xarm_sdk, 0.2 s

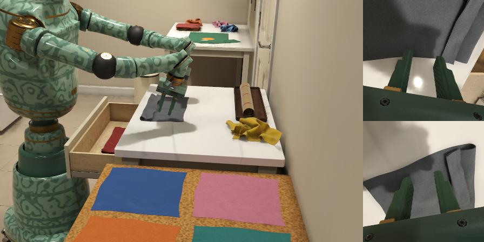R 566 -119 872, -28 -1 -96, -96 -1 28, 30. L 558 141 872, -28 1 -96, -96 -1 28, 30. Base. Camera 781 -1632 1461, -9 92 -38, 99 11 2
right.set_servo_cartesian([565.6, -119.4, 872.0, 163.7, -0.1, -89.1])
right.set_gripper_position(234)
left.set_servo_cartesian([558.4, 140.5, 872.1, 163.9, 0.5, -89.4])
left.set_gripper_position(234)
base.move(0.0, 0.0, 0.0)

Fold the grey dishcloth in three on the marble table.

right.set_servo_cartesian([581.5, -118.1, 879.7, 168.9, -0.2, -89.1])
left.set_servo_cartesian([573.7, 140.3, 879.3, 169.0, 0.4, -89.4])
base.move(0.0, -0.1, 0.0)
